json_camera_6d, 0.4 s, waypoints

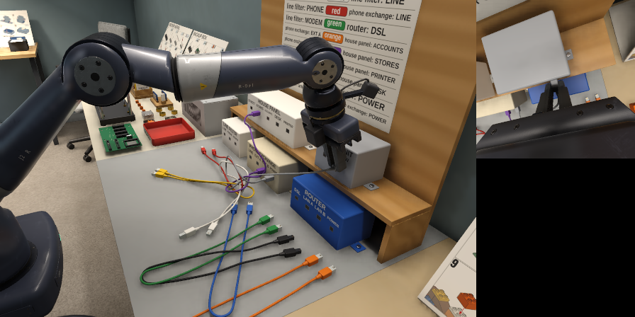R 201 8 667, 32 73 60, 45 44 -78, 13. Base. Camera 486, 1 -88 -48
{"arm": {"position": [0.201, 0.008, 0.667], "rotation": [0.833, -0.521, 0.186, 0.448, 0.437, -0.780], "gripper": 0.013}, "base": [0.000, 0.000, 0.000]}

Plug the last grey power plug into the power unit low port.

{"arm": {"position": [0.203, 0.007, 0.667], "rotation": [0.823, -0.542, 0.170, 0.447, 0.434, -0.782], "gripper": 0.000}, "base": [0.000, 0.000, 0.000]}
